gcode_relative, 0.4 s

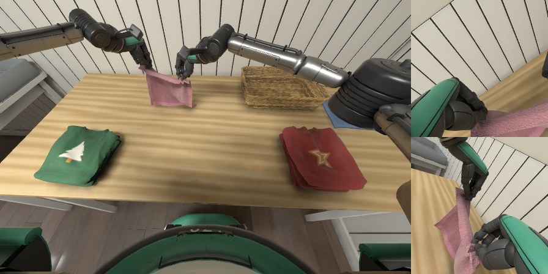R 623 84 195, 12 25 -96, 74 62 26, 0, tips 16 52 119, 25 60 126, 5 53 122, -12 53 122, -27 55 109. L 676 229 218, 24 -13 -96, -96 11 -25, 0, tips 13 -44 124, 21 -50 125, 1 -52 128, -13 -47 122, -27 -49 110. Base. Head 0 49. Camera 123 0 501, 57 0 -82, 0 -100 0

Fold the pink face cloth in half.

T1 G91 G1 X33.8 Y-42.7 Z37.7 A2.7 B-3.0 C-1.7 S0.0
T1 M100 (middle) -0.1 -1.4 -0.2
T1 M100 (ring) 0.0 -0.9 0.0
T2 G91 G1 X17.0 Y-34.7 Z30.0 A-0.7 B-4.4 C-1.7 S0.0
